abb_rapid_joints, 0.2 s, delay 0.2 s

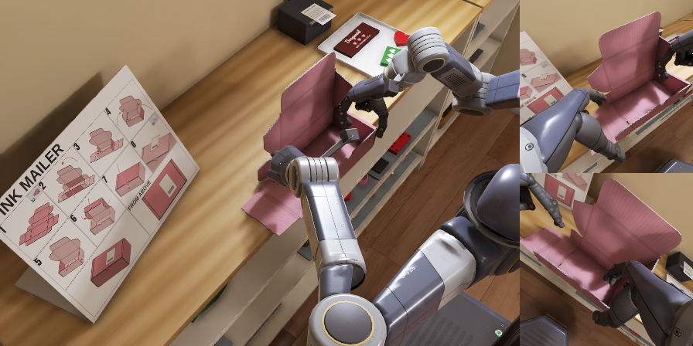R joints 17 47 -52 113 32 -110 50, 427 -34 915, -19 13 -97, 98 12 -17, 62, tips 15 8 124, 24 85 125, 6 85 125, -10 41 66, -21 39 60. L joints 72 94 -99 116 84 -38 43, 443 167 920, -9 -37 -92, -98 21 1, 96, tips 16 12 123, 24 -106 124, 6 -106 125, -9 -40 66, -21 -39 59. Torso joints 513. Base. Camera 82 767 1816, 38 -48 -79, -77 -63 1
T_ROB_R: MoveAbsJ [17.0,47.5,-51.7,112.5,32.0,-110.2,50.3], vmax, fine, tool0;
T_ROB_R: g_MoveTo 62.1;
T_ROB_R: Set_thumb [15.0,8.0,123.8];
T_ROB_R: Set_index [23.8,85.2,125.2];
T_ROB_R: Set_middle [5.9,85.1,125.0];
T_ROB_R: Set_ring [-9.9,40.5,65.9];
T_ROB_R: Set_little [-21.2,39.3,59.5];
T_ROB_L: MoveAbsJ [71.8,94.4,-99.1,116.4,84.5,-38.4,43.1], vmax, fine, tool0;
T_ROB_L: g_MoveTo 96.0;
T_ROB_L: Set_thumb [15.7,12.2,123.0];
T_ROB_L: Set_index [23.7,-106.0,124.1];
T_ROB_L: Set_middle [6.1,-106.0,125.5];
T_ROB_L: Set_ring [-9.5,-39.8,66.1];
T_ROB_L: Set_little [-21.4,-39.1,59.4];
Set_torso [513.4];
Set_base [0.0,0.0,0.0];

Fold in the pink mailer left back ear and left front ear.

T_ROB_R: MoveAbsJ [8.7,48.7,-56.8,99.1,29.1,-105.6,49.1], vmax, fine, tool0;
T_ROB_R: g_MoveTo 62.3;
T_ROB_R: Set_thumb [15.1,8.0,123.8];
T_ROB_R: Set_index [23.8,85.4,125.2];
T_ROB_R: Set_middle [5.9,85.2,125.1];
T_ROB_R: Set_ring [-9.9,40.5,65.7];
T_ROB_R: Set_little [-20.9,39.3,59.5];
T_ROB_L: MoveAbsJ [68.1,85.5,-100.4,96.2,99.9,-41.4,15.8], vmax, fine, tool0;
T_ROB_L: Set_thumb [15.6,12.4,123.4];
T_ROB_L: Set_index [23.8,-105.6,124.4];
T_ROB_L: Set_middle [6.0,-106.2,125.4];
T_ROB_L: Set_ring [-9.5,-39.7,66.1];
T_ROB_L: Set_little [-21.0,-39.1,58.6];
Set_torso [512.5];
Set_base [0.1,0.0,0.0];
